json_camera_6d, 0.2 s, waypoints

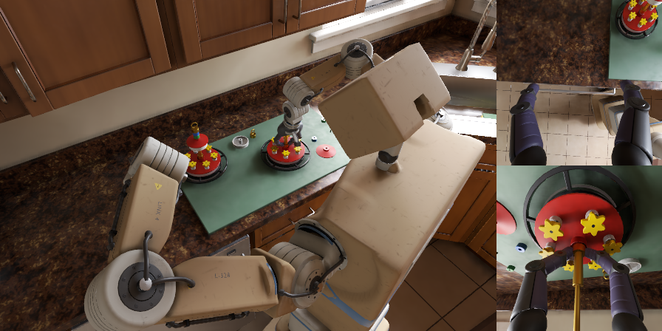R 147 -86 1268, -3 43 90, -97 19 -13, 14, tips 0 -16 145, 0 14 145. L -237 102 798, -24 36 90, 81 -44 39, 126, tips 0 75 146, 0 -74 147. Base. Camera 917, -4 -71 -70
{"right": {"position": [0.147, -0.086, 1.268], "rotation": [0.230, 0.881, -0.413, -0.973, 0.194, -0.127], "gripper": 0.014, "thumb": [0.000, -0.016, 0.145], "index": [0.000, 0.014, 0.145]}, "left": {"position": [-0.237, 0.102, 0.798], "rotation": [-0.535, -0.823, 0.192, 0.810, -0.436, 0.391], "gripper": 0.126, "thumb": [0.000, 0.075, 0.146], "index": [0.000, -0.074, 0.147]}, "base": [0.000, 0.000, 0.000]}

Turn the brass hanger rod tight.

{"right": {"position": [0.147, -0.086, 1.268], "rotation": [0.230, 0.881, -0.413, -0.973, 0.195, -0.125], "gripper": 0.000, "thumb": [0.000, -0.011, 0.143], "index": [0.000, 0.007, 0.142]}, "left": {"position": [-0.237, 0.102, 0.798], "rotation": [-0.535, -0.823, 0.192, 0.810, -0.436, 0.391], "gripper": 0.126, "thumb": [0.000, 0.075, 0.146], "index": [0.000, -0.074, 0.147]}, "base": [0.000, 0.000, -0.001]}
